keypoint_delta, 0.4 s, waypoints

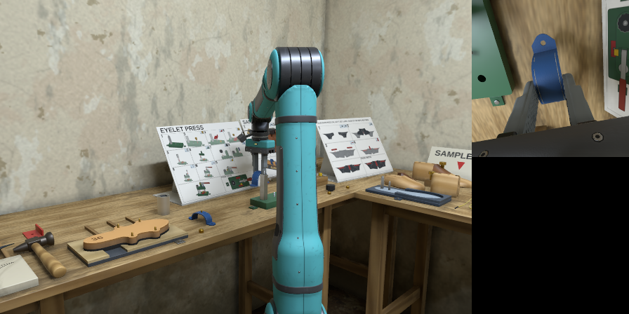R 91 293 1421, 0 100 -1, -72 1 69, 29. Camera 386, 0 17 99, 100 0 0

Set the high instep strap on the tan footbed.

R411459374501500523498500483
